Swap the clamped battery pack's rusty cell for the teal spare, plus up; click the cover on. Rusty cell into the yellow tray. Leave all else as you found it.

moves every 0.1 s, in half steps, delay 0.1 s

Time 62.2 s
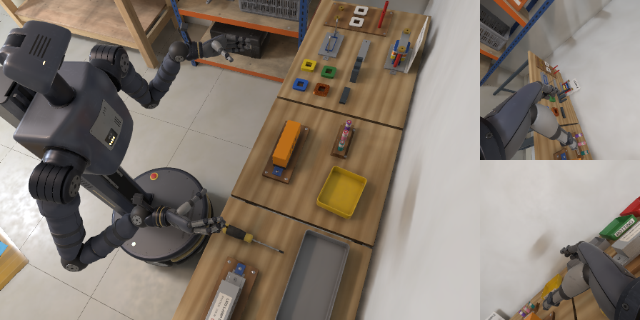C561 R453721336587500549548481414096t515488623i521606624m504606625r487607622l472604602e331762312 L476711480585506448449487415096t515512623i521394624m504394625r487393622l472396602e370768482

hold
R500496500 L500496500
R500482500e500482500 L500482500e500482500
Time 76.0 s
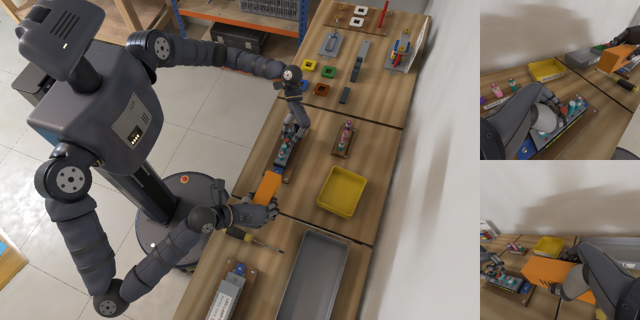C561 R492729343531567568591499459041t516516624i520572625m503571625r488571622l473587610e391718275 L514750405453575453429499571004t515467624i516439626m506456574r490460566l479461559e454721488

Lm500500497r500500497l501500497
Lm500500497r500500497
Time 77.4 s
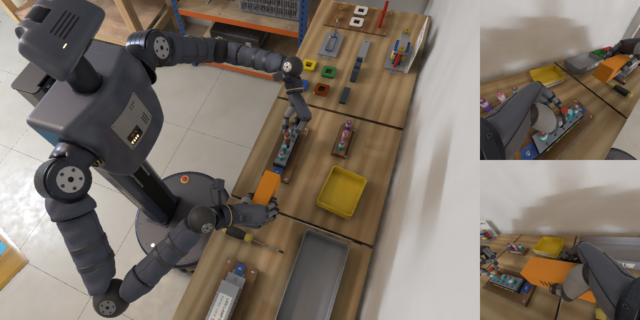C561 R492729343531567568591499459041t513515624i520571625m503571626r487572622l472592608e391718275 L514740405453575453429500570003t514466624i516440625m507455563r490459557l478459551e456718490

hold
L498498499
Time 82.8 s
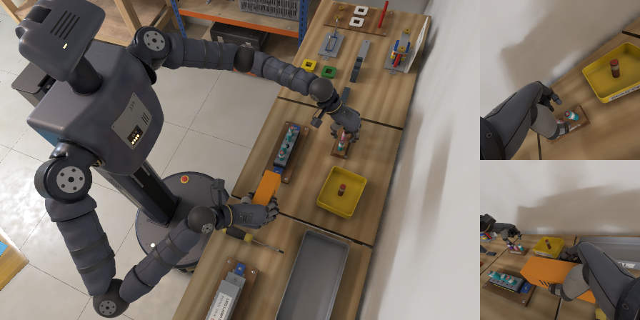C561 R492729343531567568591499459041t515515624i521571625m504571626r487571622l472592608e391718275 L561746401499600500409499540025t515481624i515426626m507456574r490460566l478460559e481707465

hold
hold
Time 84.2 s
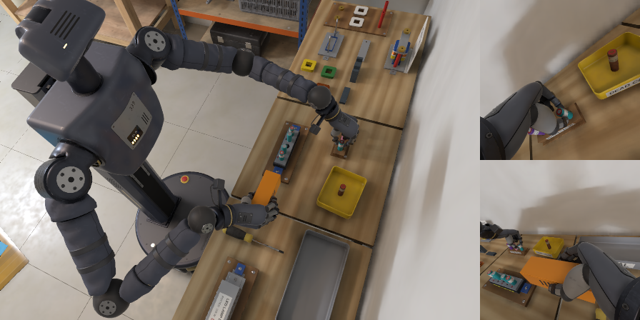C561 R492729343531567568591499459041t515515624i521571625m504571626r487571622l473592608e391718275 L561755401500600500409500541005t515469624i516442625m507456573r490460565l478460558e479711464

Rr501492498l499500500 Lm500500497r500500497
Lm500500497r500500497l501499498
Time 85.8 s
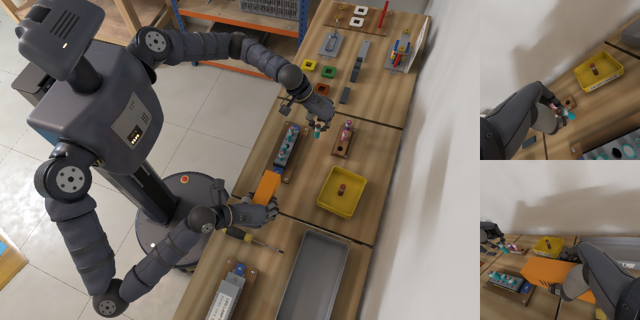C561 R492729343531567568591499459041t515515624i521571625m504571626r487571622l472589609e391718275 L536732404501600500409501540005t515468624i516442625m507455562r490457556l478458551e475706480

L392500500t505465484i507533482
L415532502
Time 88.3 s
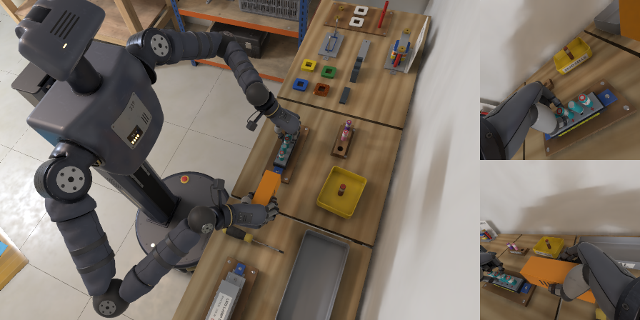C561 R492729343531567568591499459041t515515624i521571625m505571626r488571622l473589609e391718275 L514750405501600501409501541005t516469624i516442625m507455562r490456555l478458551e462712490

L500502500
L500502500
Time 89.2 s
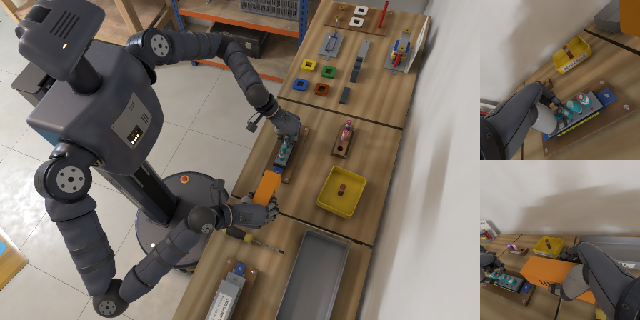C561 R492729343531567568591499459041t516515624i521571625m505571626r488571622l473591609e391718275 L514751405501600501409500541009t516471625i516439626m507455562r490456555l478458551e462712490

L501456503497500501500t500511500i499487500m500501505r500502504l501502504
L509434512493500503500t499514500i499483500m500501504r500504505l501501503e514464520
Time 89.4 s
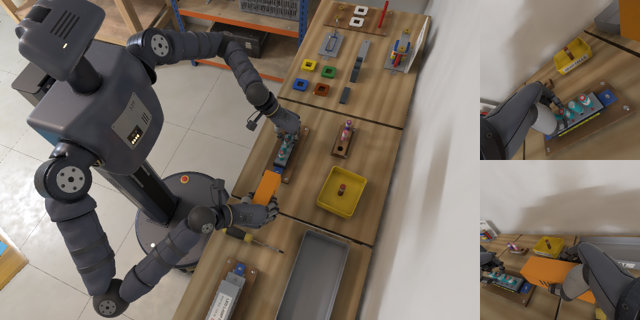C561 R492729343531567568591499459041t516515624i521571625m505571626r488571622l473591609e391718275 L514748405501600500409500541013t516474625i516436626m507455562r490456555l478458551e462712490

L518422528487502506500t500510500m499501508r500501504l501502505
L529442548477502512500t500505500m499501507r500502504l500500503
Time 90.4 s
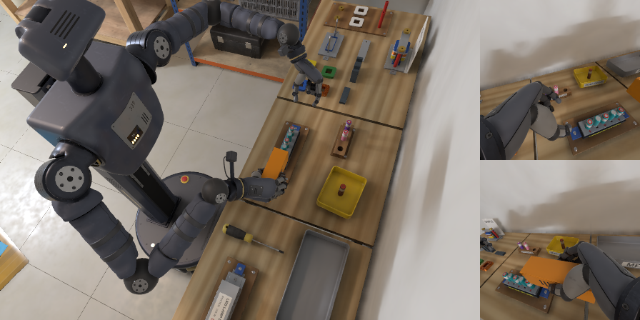C561 R500729366529567568592500460041t516515624i521571625m505571626r488571622l473591609e405726289 L532728433478584450409500540032t515486625i515421626m506457574r490460565l479460559e453690510

R536500602e561514584 L536486557468502514500
R536500602500498500500e556506585 L529488545475502510500
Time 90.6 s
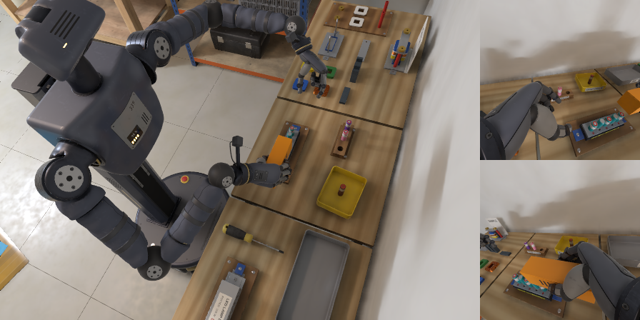C561 R504730377529567568592500460041t516515624i521571625m505571626r488571622l473591609e413728298 L536727440473576440409500541032t515486625i515421626m506457574r490460566l479461560e453692509

R537502600e550500584 L519492530481500507500
R535512596e542498582 L508498514
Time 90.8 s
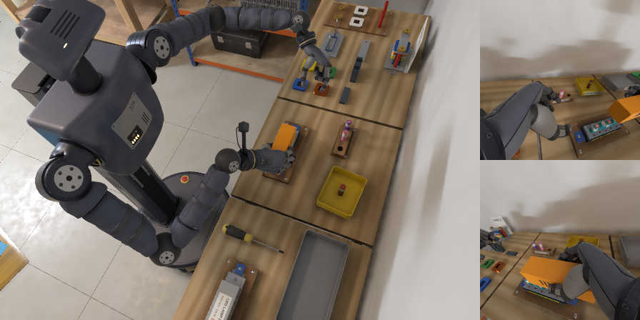C561 R509730389528567568592500461041t516515624i521571625m505571626r488571622l473591609e419728308 L539725444470569434409500541032t515486625i515421626m506457574r490460566l479461560e455695507

R528526585t502550480i499474492r501493498l501501499e528502573
R517550550e504512544
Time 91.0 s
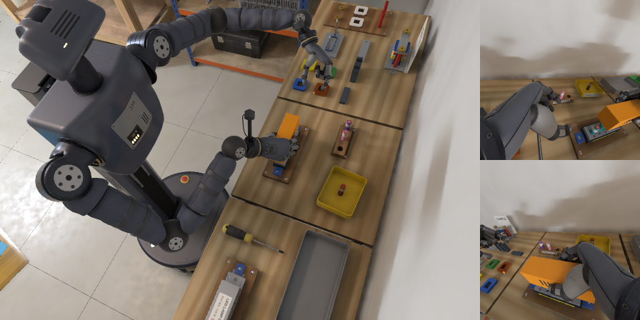C561 R513733401528567568592500461041t516515624i521571626m505571626r488571622l473591609e425728321 L540725445470567432409501541032t515486625i515421626m506457574r490460566l479461560e455697506

R505570515e481518516
R499564497e477518503 L499498497
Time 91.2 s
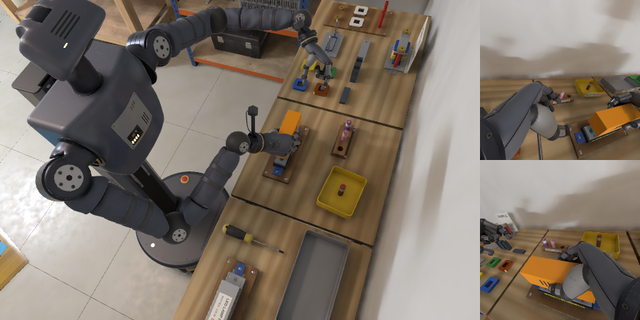C561 R514738404528567568592500461041t516515624i521571626m505571626r488571622l474590609e425729323 L540725446470567432409500541032t515486625i515421626m506457574r490460566l479461560e455697506

R498544496
R499522497
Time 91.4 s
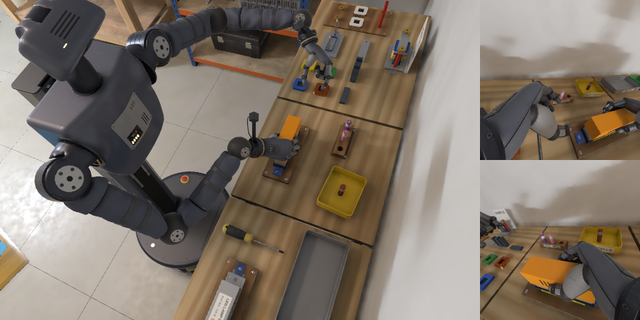C561 R514744403529567568592500461041t515515624i521571626m505571626r488571622l474589609e423731323 L540725445470567432409500541032t515486625i515421626m506457574r490460566l479461560e455696506

hold
R498502499
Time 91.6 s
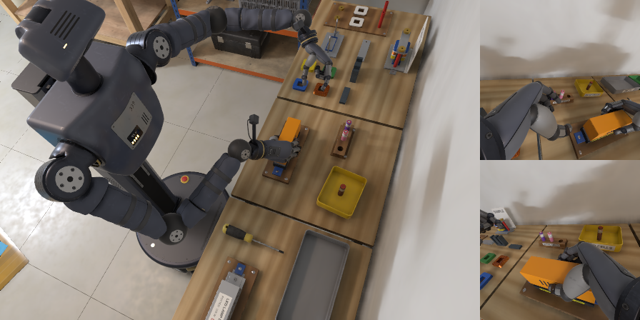C561 R514746403529567568592500461041t516515624i521571626m505571626r488571622l474589609e422732323 L540725445470567432409500541032t515486625i515421626m506457574r490460566l479461560e455697506

R498500499
hold
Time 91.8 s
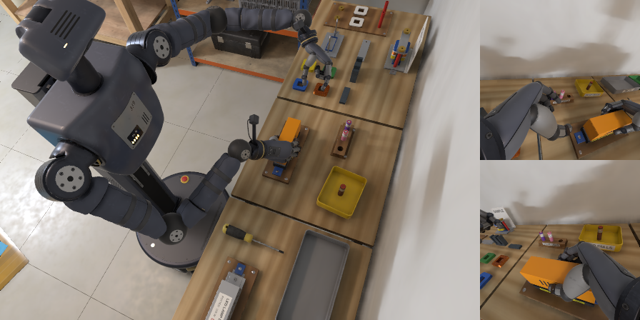C561 R514746403529567568592500461041t515515624i521571626m505571626r488571622l474589609e422732323 L540725445470567432409500541032t515486625i515421626m506457574r490460566l479461560e455697506

R500502500501498498500
R498506499
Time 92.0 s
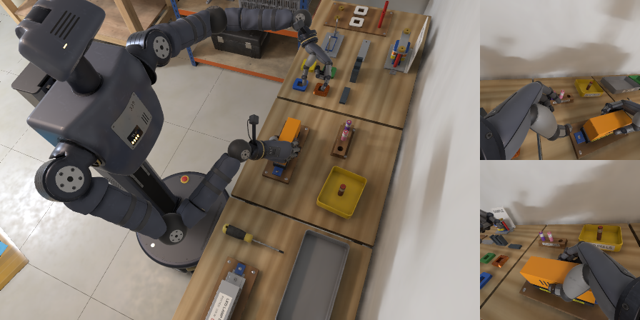C561 R514746403529567568592500461041t516515624i521571626m505571626r488571622l474589609e422732323 L540725445470567432409500541032t515486625i515421626m506457574r490460566l479461560e455697506

R499510497
R498512499i499474491l499504499
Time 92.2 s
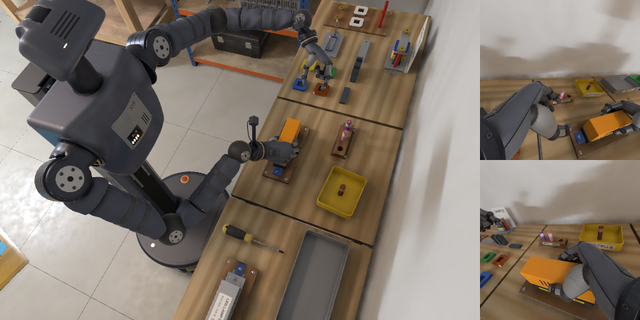C561 R514747403529567569592500462041t516515624i521571626m505571626r488571622l474589609e421732323 L540725445470567432409500541032t515486625i515421626m506457574r490460566l479461560e455697506

R500516500
R500518500
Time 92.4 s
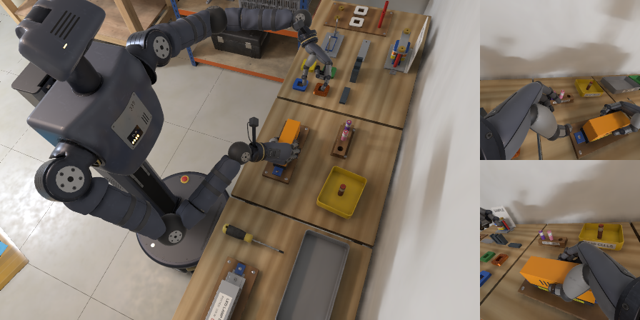C561 R514749403529567569592500462041t515515624i522571626m505572626r488571622l473591609e421732323 L540725445470567432409500541032t515486625i515421626m506457574r490460566l479461560e455697506

R499520502
R498526499
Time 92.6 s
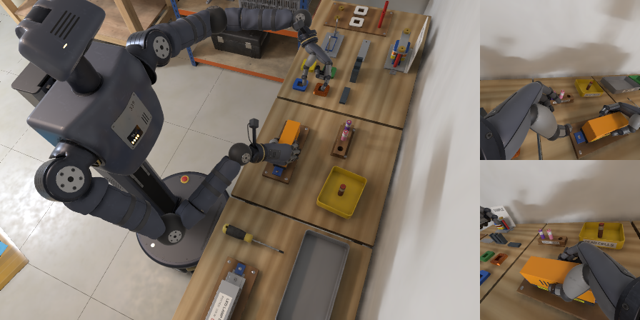C561 R514750403529566569592499462041t516515624i522571626m505571626r488571622l473593608e420733323 L540725445470567432409500541032t515486625i515421626m506457574r490460566l479461560e455697506

R498536499
R498544499
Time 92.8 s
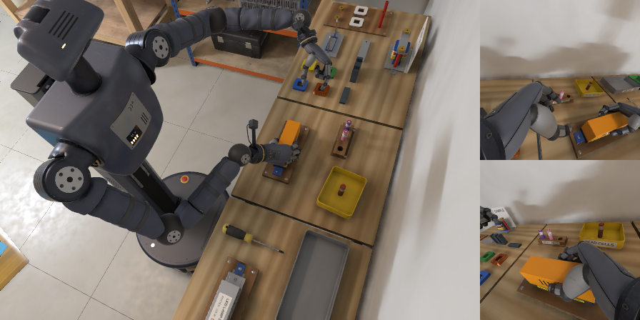C561 R514751403530566569593498462041t517515624i522571626m505571626r488571622l473593608e420733324 L539725445470567432409501541032t515486625i515421626m506457574r490460566l479461560e455697506

R500544500t504550479i498473490m499485494r499494499l499497501
hold
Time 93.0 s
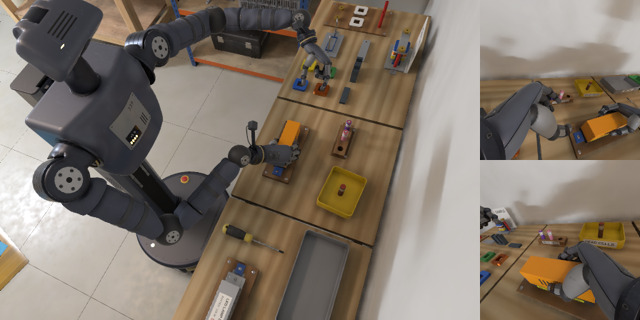C561 R514751403530565570593498462041t518516624i523571626m505571626r489571621l473593608e419733324 L539724445470567432409501541032t515486625i515421626m506457574r490460566l479461560e455697506

Rt502550480l500497501
hold
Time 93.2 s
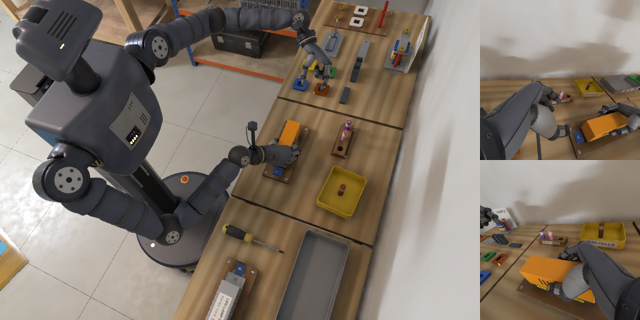C561 R514751403530565570593497463041t519516624i523571625m505571625r488571621l473588610e419734323 L539724445470567432409501541032t515486625i515421626m506457574r490460566l479461560e455697506

R499538502
R499524502
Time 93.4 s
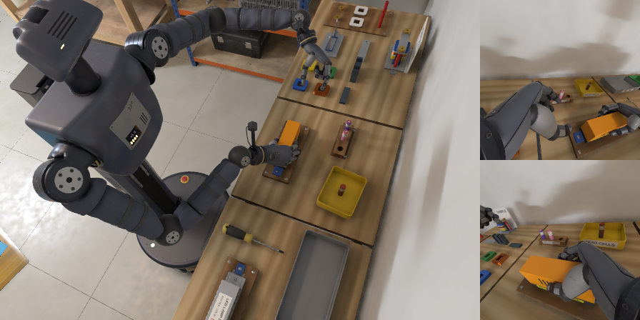C561 R514751403530565570593497463041t519516624i523571625m505571625r488571622l473587610e419733323 L539725445470567432409501541032t515486625i515421626m506457574r490460566l479461560e455697506

R502510501e503498502
R501500503e504496500
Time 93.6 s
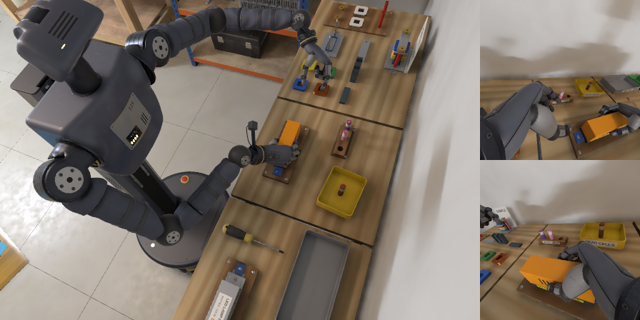C561 R514751403529566570593498463041t518516624i523571625m504571625r487571622l473587610e419733323 L539725445470567432409500541032t515486625i515421626m506457574r490460566l479461560e455697506

R499494502e503496502
R499494502
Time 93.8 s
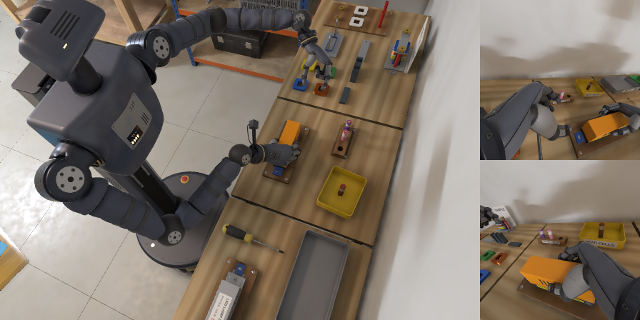C561 R514751403528566569593499463041t517516624i522571625m504571625r487571622l473588610e420733323 L540725445470567432409500541032t515486625i515421626m506457574r490460566l479461560e455697506

R500494500t505550480i498473491r501492498
hold
R500494500500502500500
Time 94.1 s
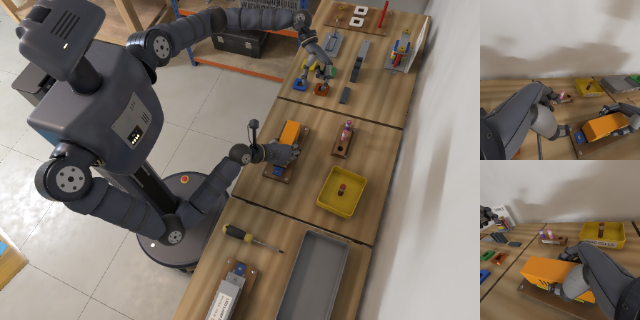C561 R514750403528566569593499463041t516515624i521571625m504571625r487571622l472588610e420733323 L540725445470567432409500541032t515486625i515421626m506457574r490460566l479461560e455697506

Rt504539488i499479494m501489497r501494499l500501500
R500498500t501514498i500493499m500496499r500498500l500501500
R500500500t500499500i500501500m500501500r500501500
Rt500498500i500502500m500502500r500502500l500501500
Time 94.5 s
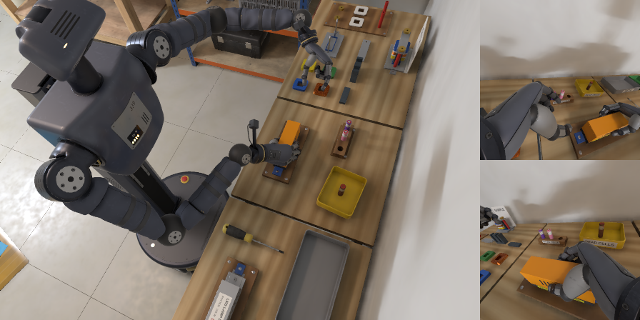C561 R514750403529566569593499462042t516515624i521571625m504572625r487572622l472588609e420733323 L540725445470567432409500541032t515486625i515421626m506457574r490460566l479461560e455696506

R497498501t500498500i500503500m500503500r500504500l500503499
R496482495t501497500i500504500m500504500r500505500l500504499
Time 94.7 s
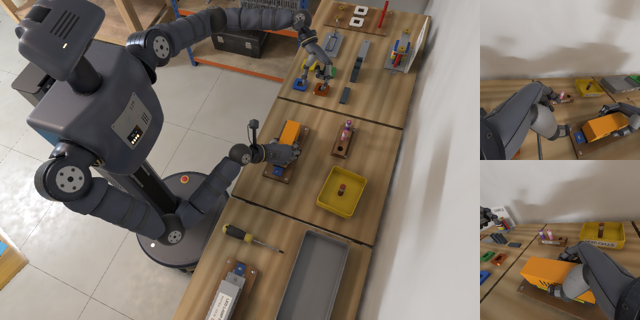C561 R514750403529566569593499462047t516512624i521573625m504573625r487573622l472589609e420733323 L540725445470567432409500541032t515486625i515421626m506457574r490460566l479461560e455696506

R492464486t500493499i500511500m500511500r500511500l500510496
R487442471t499487500i500518500m500518500r500517500l500514493
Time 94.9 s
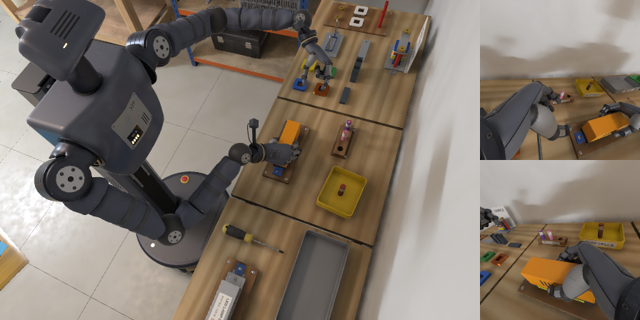C561 R514749403529566569593499462049t516511624i521575625m504575625r487576622l472591609e420732323 L540725445470567432409500541032t515486625i515421626m506457574r490460566l479461560e455696506

R482430456t499484500i500521500m500521500r500520499e506484455
R477430446t499489500r500515499l500506497e503482445
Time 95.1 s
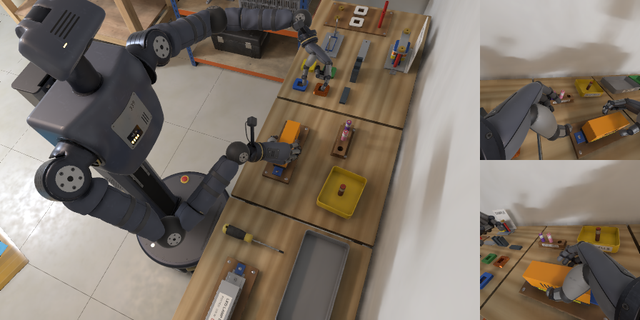C561 R512742400529566569592499462066t516505624i521585626m504585626r487585622l472599605e420732320 L540725445470567432409500541032t515486625i515421626m506457574r490460566l479461560e455696506

R474438442e496484446
R480454455e494488459
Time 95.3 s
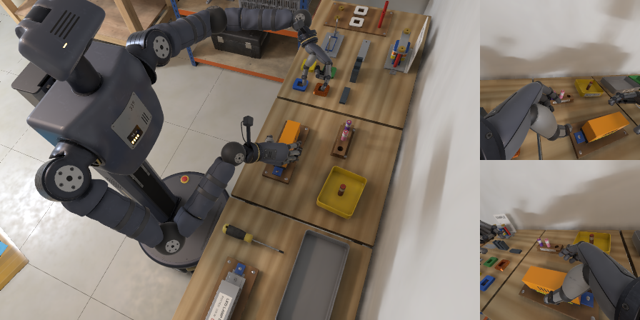C561 R510735394529566569592499462089t515495624i522598626m504598626r487597622l472603603e421730314 L540725445470567432409500541032t515486625i515421626m506457574r490460566l479461560e455697506

R487470471e498490473
R494486487t500501500
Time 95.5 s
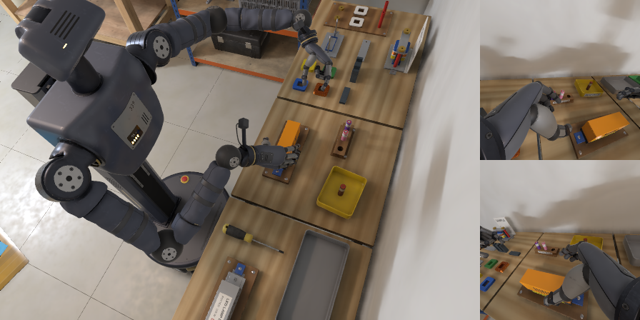C561 R507729389529566569592499462091t515494624i522599626m504599626r487600621l472604602e420728309 L540725445470567432409500541032t515486625i515421626m506457574r490460566l479461560e455697506

Rl500498501
Rl500497502
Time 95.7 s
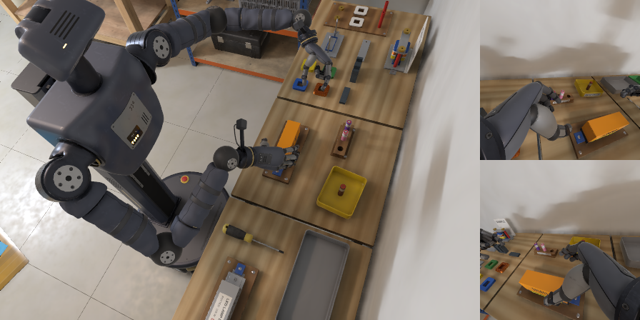C561 R507727387529566569592499462091t515494624i522599626m504599626r487600621l472605602e420728308 L540725445470567432409500541032t515486625i515421626m506457574r490460566l479461560e455697506

Rl500496502
hold
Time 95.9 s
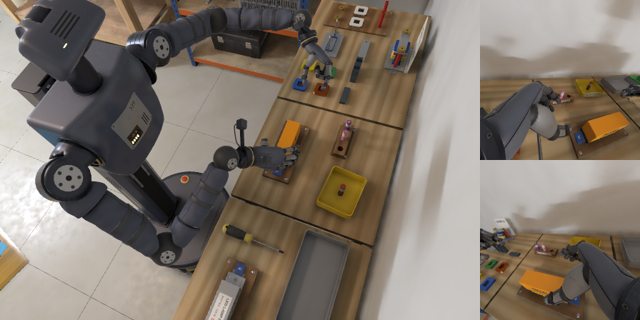C561 R507727387529567569592499462090t515495624i522599626m504599626r487600621l472602603e420728308 L540725445470567432409500541032t515486625i515421626m506457574r490460566l479461560e455697506

hold
Rl500499501
hold
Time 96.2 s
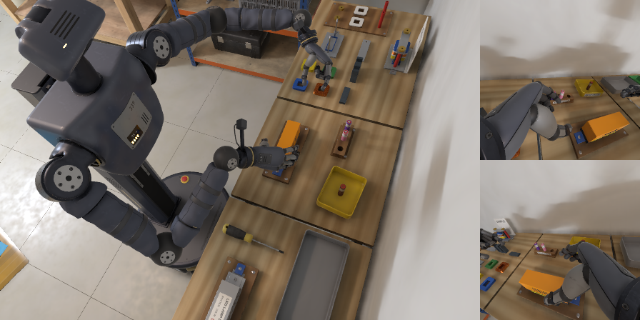C561 R507727387529566569592499462090t515495624i522599626m504599626r487600621l472600605e420728308 L540725445470567432409500541032t515486625i515421626m506457574r490460566l479461560e455697506

hold
hold
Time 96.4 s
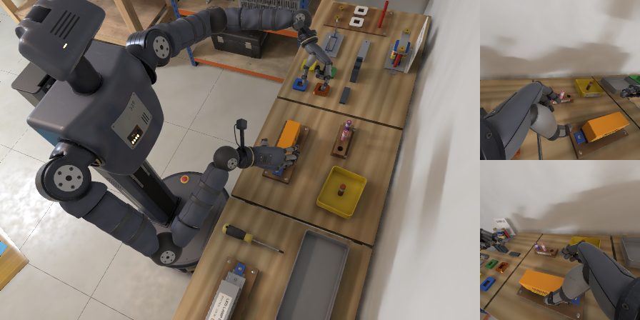C561 R507727387529567569592500462090t515495624i522599626m504599626r487600621l472599605e420728308 L540725445470567432409500541032t515486625i515421626m506457574r490460566l479461560e455697506

Rl500501500
hold
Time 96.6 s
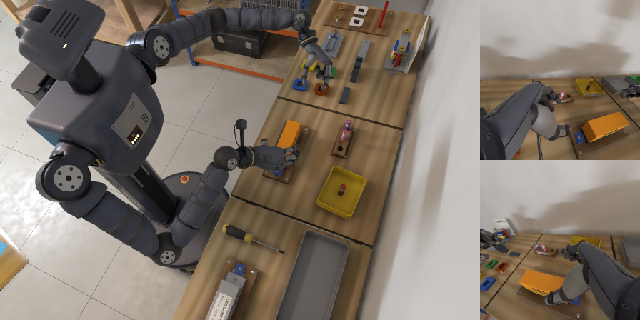C561 R507727387529566569592500462090t515495624i522599626m504599626r487600621l472599605e420728308 L540725445470567432409500541032t515486625i515421626m506457574r490460566l479461560e455697506

hold
hold
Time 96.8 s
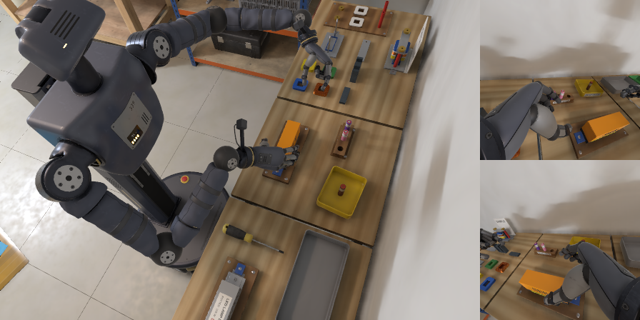C561 R507727387529566569592500462090t515495624i522599626m504599626r487600621l472598605e420728308 L540725445470567432409500541032t515486625i515421626m506457574r490460566l479461560e455697506

hold
hold
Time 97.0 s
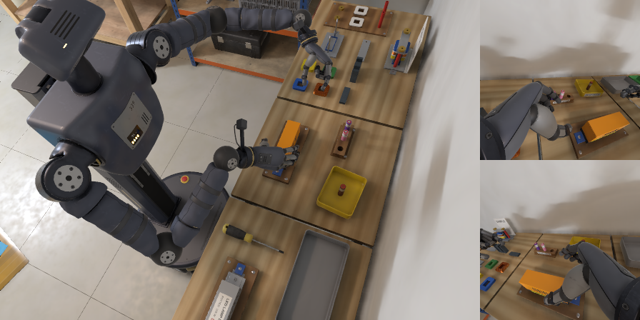C561 R507727387529566569592500462090t515495624i522599626m504599626r487600621l472598606e420728308 L540725445470567432409500541032t515486625i515421626m506457574r490460566l479461560e455697506

done
